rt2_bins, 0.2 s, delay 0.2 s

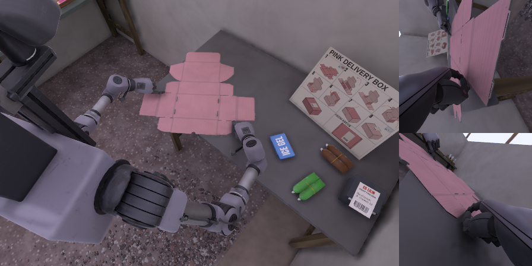R 537 -329 789, 30 10 -95, 78 54 31, 0, tips 32 78 95, 26 110 121, 5 40 64, -11 37 59, -27 36 54. L 641 193 817, 72 3 -69, -5 100 -1, 0, tips 33 -78 94, 26 -108 122, 5 -40 64, -11 -37 59, -27 -36 54. Base. Camera -4 -402 1810, 41 22 -88, 36 -93 -6

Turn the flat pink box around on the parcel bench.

0 145 133 127 129 127 126 255 128 128 128 128 128 128 128 128 128 128 128 128 128 128 128 104 126 123 129 122 108 255 128 128 128 129 127 127 128 128 128 128 128 128 128 128 128 128 128 128
